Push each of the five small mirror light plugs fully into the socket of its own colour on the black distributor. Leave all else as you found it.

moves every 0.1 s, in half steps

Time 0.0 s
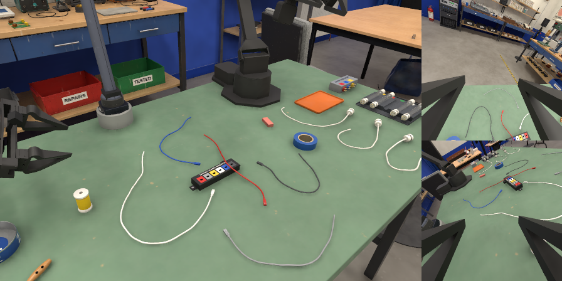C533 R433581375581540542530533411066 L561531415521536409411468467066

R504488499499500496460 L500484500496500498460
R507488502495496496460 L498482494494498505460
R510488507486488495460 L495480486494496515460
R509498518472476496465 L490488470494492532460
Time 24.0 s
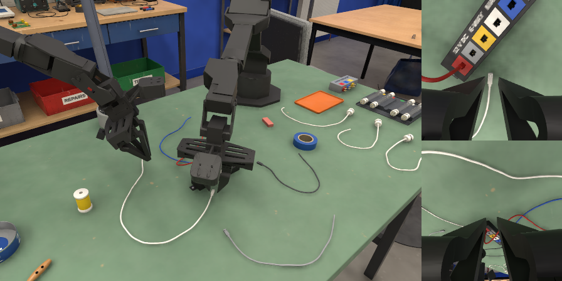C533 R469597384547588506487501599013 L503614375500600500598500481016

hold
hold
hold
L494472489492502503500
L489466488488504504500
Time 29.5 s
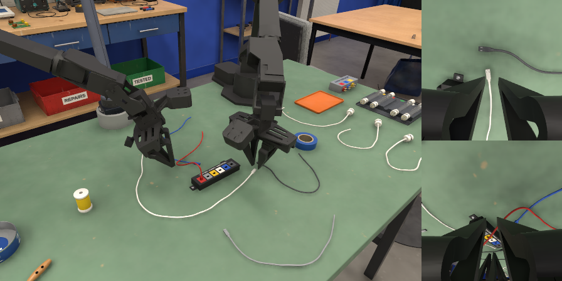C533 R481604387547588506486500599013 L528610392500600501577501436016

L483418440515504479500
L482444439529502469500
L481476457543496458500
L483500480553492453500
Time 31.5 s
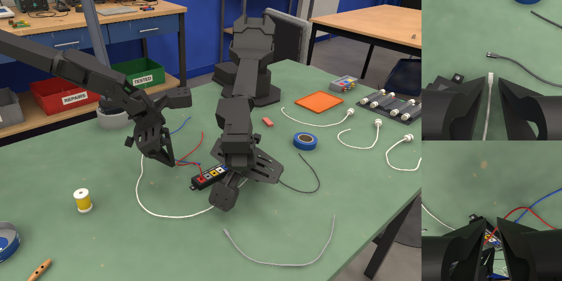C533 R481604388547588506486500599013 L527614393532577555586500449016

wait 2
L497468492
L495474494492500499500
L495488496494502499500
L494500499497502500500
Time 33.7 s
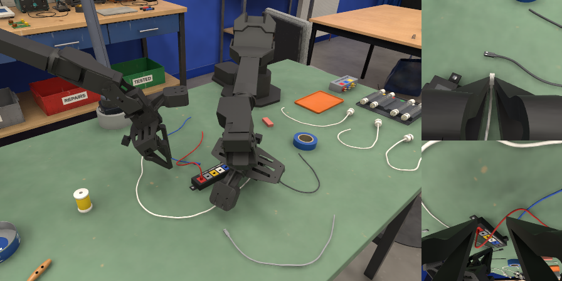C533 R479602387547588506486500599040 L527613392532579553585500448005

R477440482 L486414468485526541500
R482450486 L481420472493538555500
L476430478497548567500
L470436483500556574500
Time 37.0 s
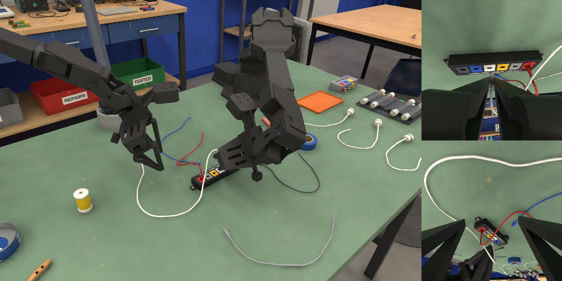C533 R475600386547588506486500599066 L507607391454570555421496439005

L494492495499502496500
L495488494
hold
hold
L495478494491500502500
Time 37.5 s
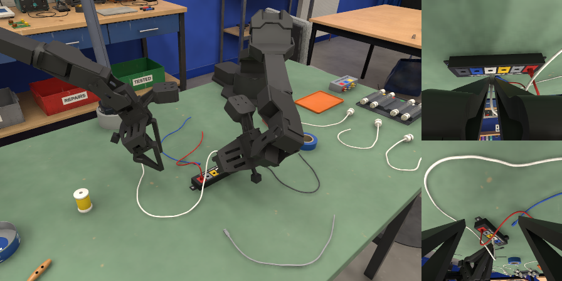C533 R475600386547588506486500599066 L507608392456570556421499439005

L498476494488500501500
L498486497
L498492501493500500500
L498492501
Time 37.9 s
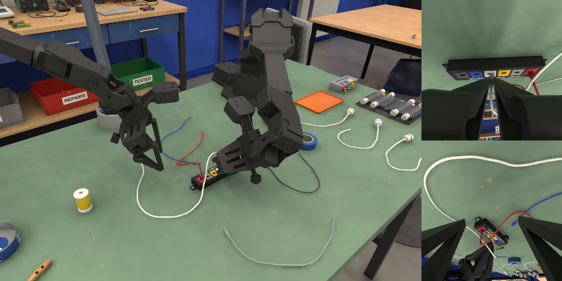C533 R475600386547588506486500599066 L507609392456571555421498439005

hold
L498484501494500499500
L498474501493500500500
L500472503
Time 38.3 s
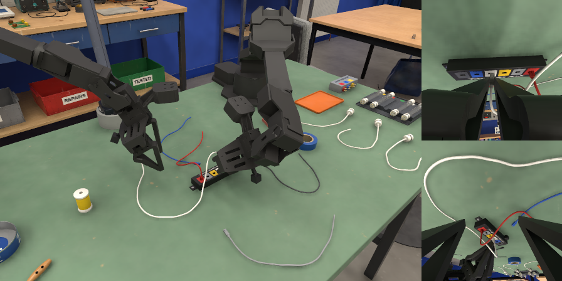C533 R475600386547588506486500599066 L507609392455571554421498438005

L501474502
L500484497502500499500
L502492493510498497500
L503498488519496498500
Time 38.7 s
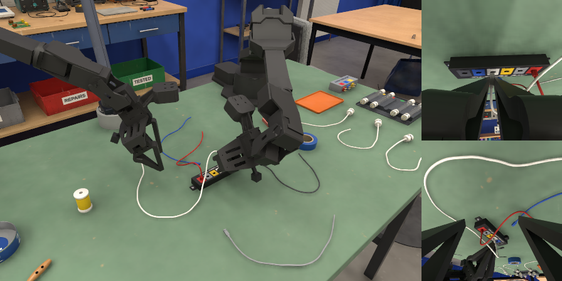C533 R475600386547588506486500599066 L507609393456570556422500438005

L501500484519496498500
L504506489514498499500
L506506495507500500500
L506508495
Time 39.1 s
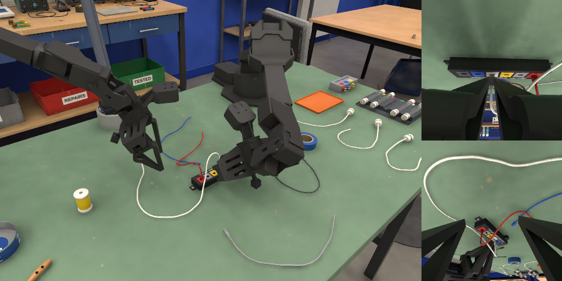C533 R475600386547588506486500599066 L507610392455564562422506438005

L508508497
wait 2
L502508493498500497500
L500508493498500494500
L500508490495502494500
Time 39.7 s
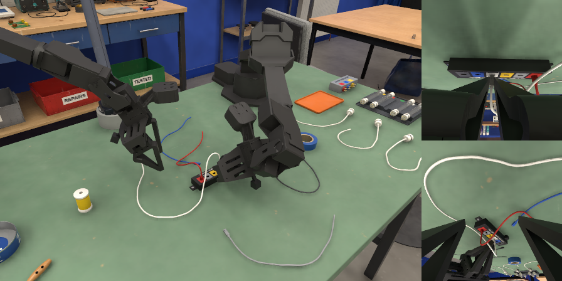C533 R475600386547588506486500599066 L507610392455564563422506438005

hold
L501508492
hold
L500504493496500498500
L497500492
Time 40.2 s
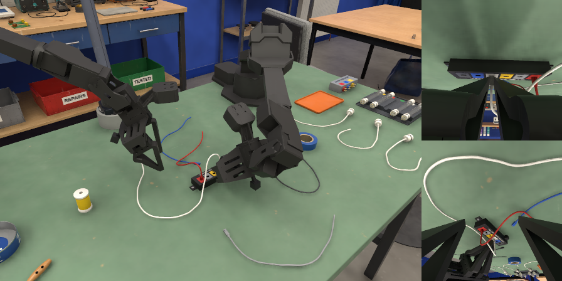C533 R475600386547588506486500599066 L507610392457564563421507439005

hold
hold
L497500492494500499510
L497500492494500499508
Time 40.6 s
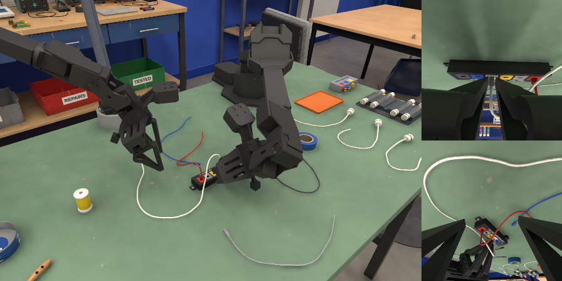C533 R475600386547588506486500599066 L506611392456565563421507439013

hold
hold
L498488497488500491500
L493474498472500476500
L493464500455500463500
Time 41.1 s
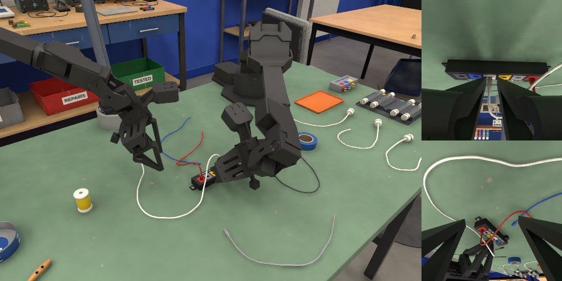C533 R475600386547588506486500599066 L506611392457566562422507438013

L492462503443504457500
L495458504448506464500
L496462501462504476500
hold
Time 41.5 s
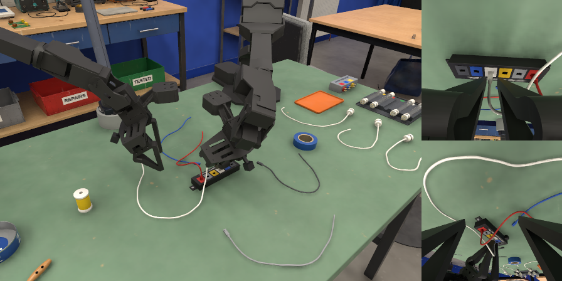C533 R475600386547588506486500599066 L506609393476587543422509438013

L501470494488500497500
hold
hold
L500466493490498503500
L504466492489498506500
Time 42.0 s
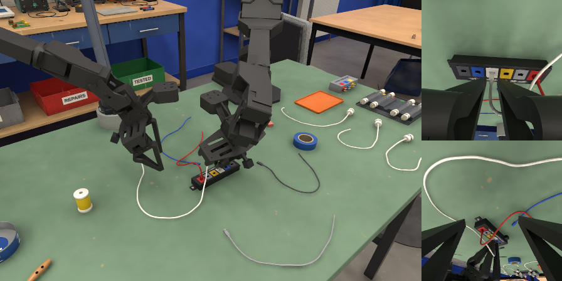C533 R475600386547588506486500599066 L506610393478589541423509437013

L504464492489496506500
L506464491489496506500
L506464491489496506500
hold
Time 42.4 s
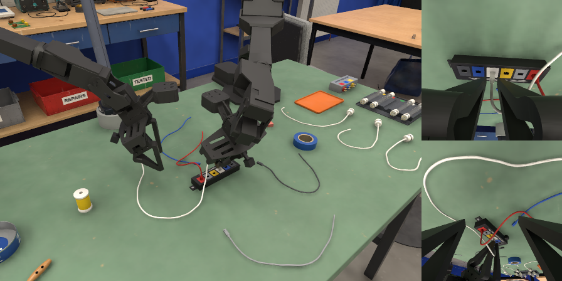C533 R475600386547588506486500599066 L506609393476589539423507436013

hold
hold
L502466493492498503487
hold
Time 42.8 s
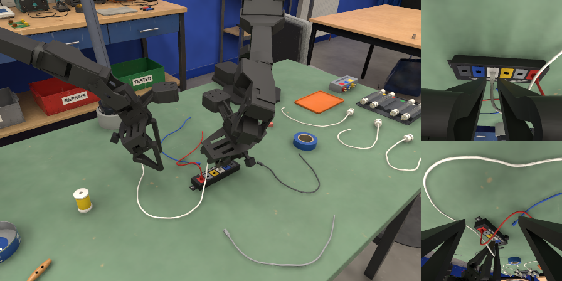C533 R475600386547588506486500599066 L506609393475589538424507436011

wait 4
L501484494494500499500
L499498496496500498500
L500508497498500497500
L501514502499502498500
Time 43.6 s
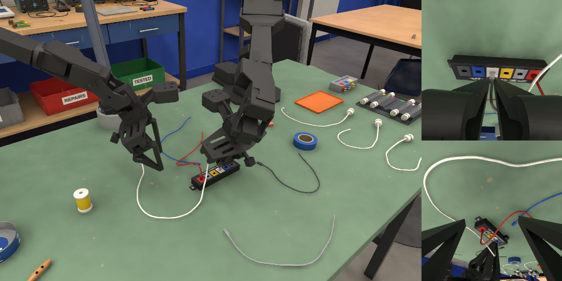C533 R475600386547588506486500599066 L506609393476589538423507436005

L503518500500502497500
L503520500
L503516500
hold
L500510500
L499504498500502500500
L499502498
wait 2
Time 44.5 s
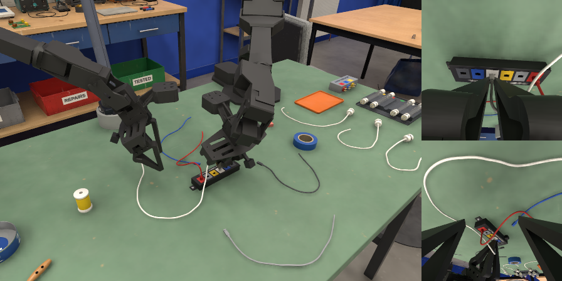C533 R475600386547588506486500599066 L506610393476589538423507436005

L499502498500502500510
L499502498500502500508
hold
hold
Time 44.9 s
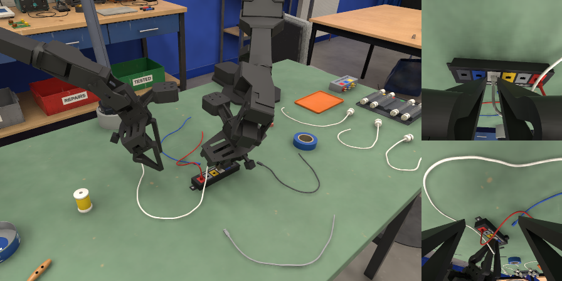C533 R475600386547588506486500599066 L507611393476589539423508436013

L494484492494500502500
L492462483488500504500
L493452480485500504500
L492450479
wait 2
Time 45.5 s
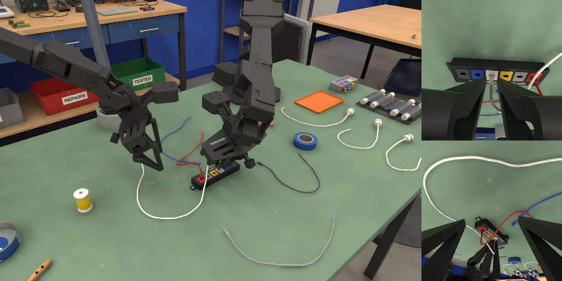C533 R475600386547588506486500599066 L506610392476589538423506436013

hold
R516474501500500493500 L498468487491498502500
R524484505501500494500 L504474485496498501500
R537492510 L509460478
R545502514 L515442474497496500500
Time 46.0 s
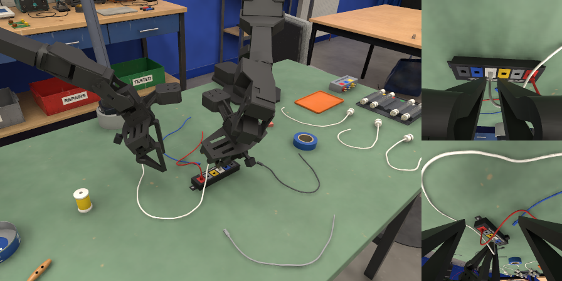C533 R477601386547588506487500599066 L507608391476589538423506436013

R545500517 L523430471500488497500
R538496514 L531426467502474493500
R530488510 L537438473509454486500
L540456480516436481500
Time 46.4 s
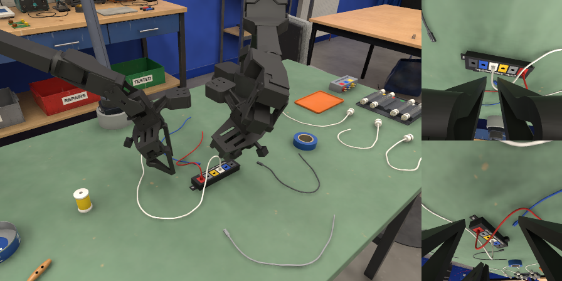C533 R480604387547588507486500599066 L510600389475589539432512428013

L540474493524424475500
L539486499529416471500
L537488500529414469500
L537490500529412469500
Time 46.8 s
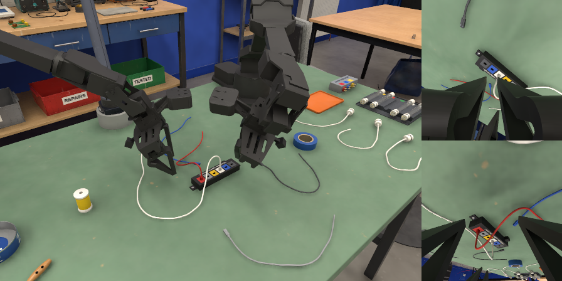C533 R481604387547588507486500599066 L517599389472587541481537409013

L537490500529412469500
L540492503532412469500
L541492505533414468500
L539490506533414468500
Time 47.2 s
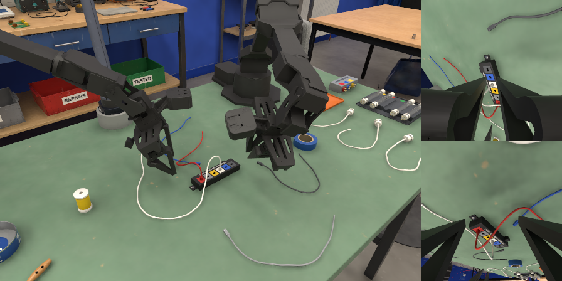C533 R481604387547588507486500599066 L522600389468585542534552421013

L538492507535414467500
L538494507535414467500
L538492507538416467500
L539492506538416467500
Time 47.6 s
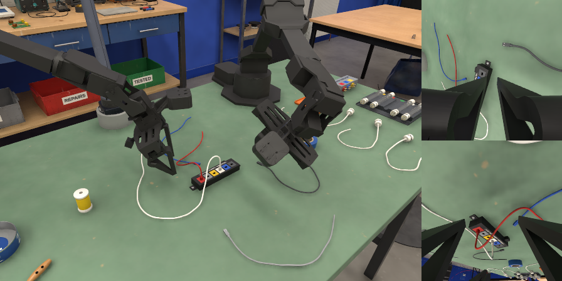C533 R481604387547588507486500599066 L528600390464582544575554460013

L538492507538416467500
L538492507538416467500
L537492510539418466500
L534490509539422469500
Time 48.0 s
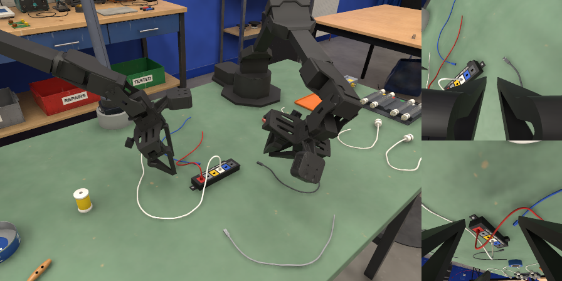C533 R481604387547588507486500599066 L533601392460580544591539512013

L526488508528444477500
hold
hold
hold
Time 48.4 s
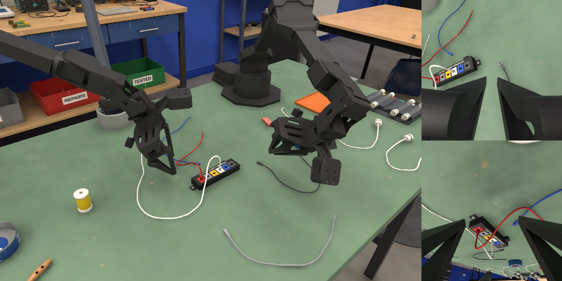C533 R481604387547588507486500599066 L536601393458579545590530532013

L510488503512472489500
L519490506526448478500
L526494508534432472500
L529500506533434473500
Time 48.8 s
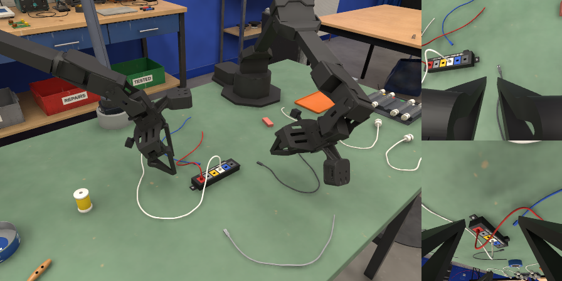C533 R481604387547588507486500599066 L538602394455577545580513558013

L520510507525450479500
L508518507515468486500
L495520506
L489516506500494497500
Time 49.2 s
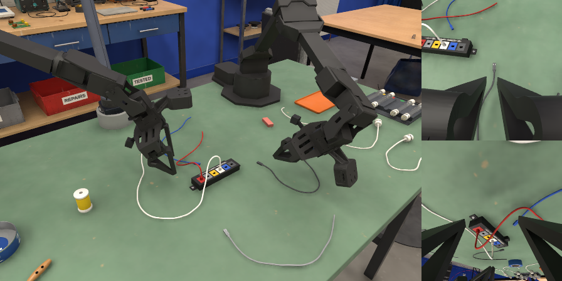C533 R481604387547588507486500599066 L539606395453577544569500572013

hold
hold
L492492499
hold
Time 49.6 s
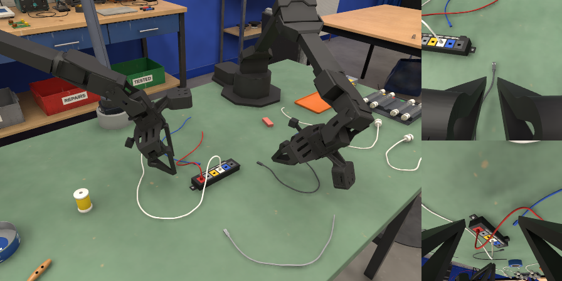C533 R481604387547588507486500599066 L539608396453577544569500573013

L493488498497502500503
L490482500496502501500
L485480504493500500500
L477486512
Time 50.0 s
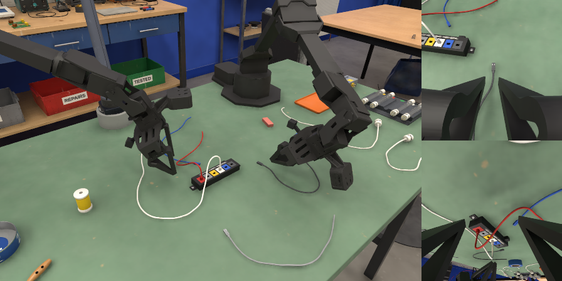C533 R481604387547588507486500599066 L539609396453576545568499573016

R511478504 L470490520490500500500
L468492521
L473494517
L480490510
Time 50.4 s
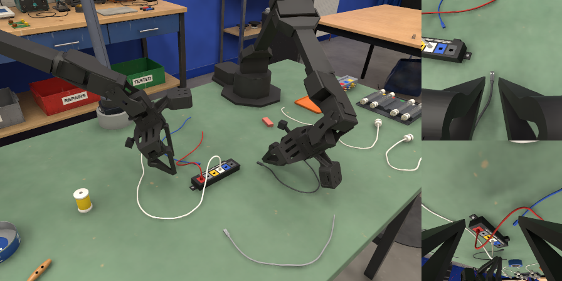C533 R481604387547588507486500599066 L535612401453577544568500573016

L487484502
hold
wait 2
L491474494
L490476497493504500500
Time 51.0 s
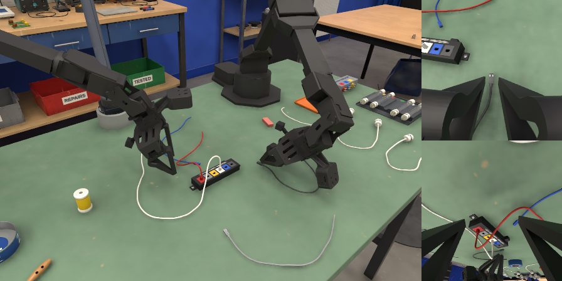C533 R481604387547588507486500599066 L534613402453577544568500573016

L490488500496504501500
L491498502498504501500
L493504500
L496506501
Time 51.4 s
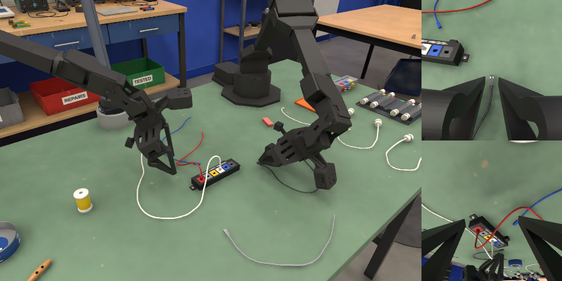C533 R481604387547588507486500599066 L533614402453577544569500573016

L496508501
L496506501
hold
hold
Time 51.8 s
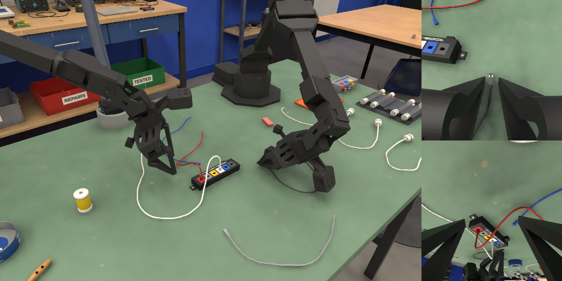C533 R481604387547588507486500599066 L533616402453576544569500573017

hold
L498494491496500501500
L500494487496496501500
L500496490
L500502493
L501502494496498501500
hold
L501502494497500500500
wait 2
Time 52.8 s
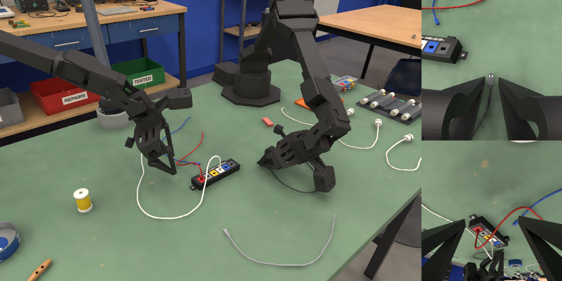C533 R481604387547588507486500599066 L533616402452576544568500573017

L501502494497500500483
hold
L497502492
hold
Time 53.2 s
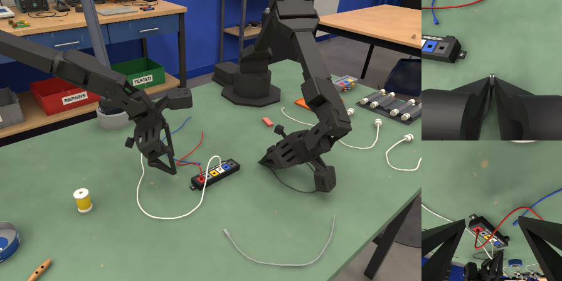C533 R481604387547588507486500599066 L534616402452576544568500573005

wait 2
L499480486492500499500
L502458479484502499500
L500440473477510502500
L497424465465520506500
L491416462455538513500
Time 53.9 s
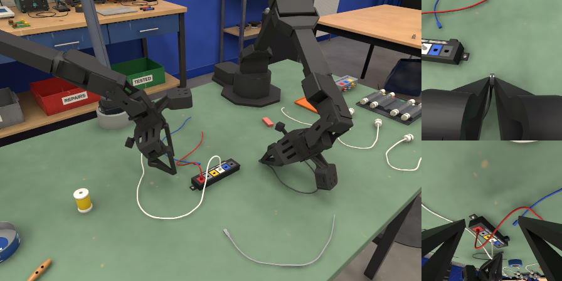C533 R481604387547588507486500599066 L534613401453578542571505571005

L484420462448554521500
L477426465446570528500
L475434469444578532500
L473446473445582533500
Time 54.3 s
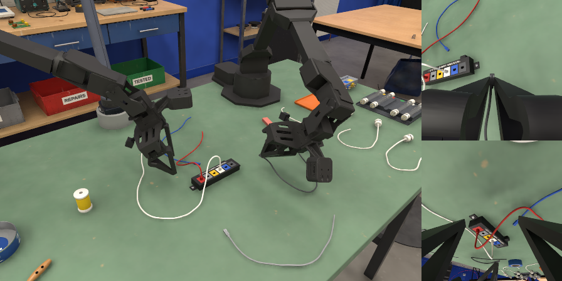C533 R481604387547588507486500599066 L532607397454580538587531539005

L472456476448584534500
L471460477449584535500
L470462480449584535500
L471466481452584536500
